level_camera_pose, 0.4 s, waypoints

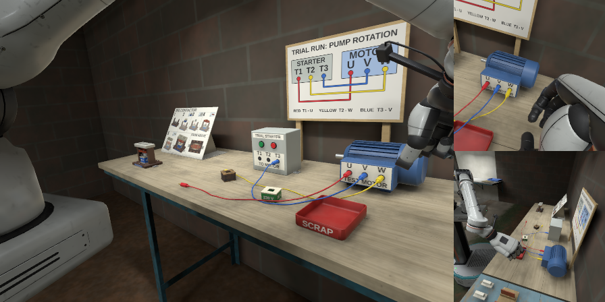R 364 176 503, -22 93 29, 77 -1 63, 9, tips 24 45 155, 25 88 157, 9 62 106, -14 57 94, -31 56 84. Base. Camera 1111, -2 22 97, 100 8 0
R591544376478593529577499563009t500500500i500500500m500500500r500500500l500500500 B500500500

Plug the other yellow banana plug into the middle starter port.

R591546376477593530580501560009i501500500
